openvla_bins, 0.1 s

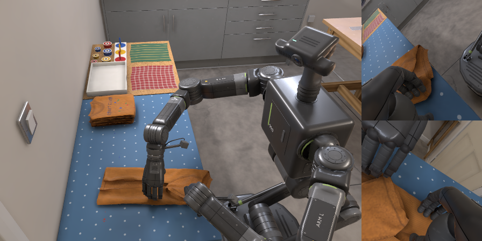R -80 260 1047, -2 70 71, -5 71 -70, 39, tips 15 20 124, 21 74 125, 5 74 125, -13 75 121, -28 76 109. L 66 308 993, -2 78 62, -2 62 -78, 40, tips 14 -20 124, 21 -74 125, 4 -74 126, -12 -75 121, -28 -76 110. Base. Camera 1714, 2 -75 -66

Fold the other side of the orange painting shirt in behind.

128 130 129 128 128 128 104 128 128 128 128 128 128 128 128 128 128 128 128 128 128 128 128 129 129 128 128 128 107 128 128 128 128 128 128 128 128 128 128 128 128 128 128 128 128 128 128
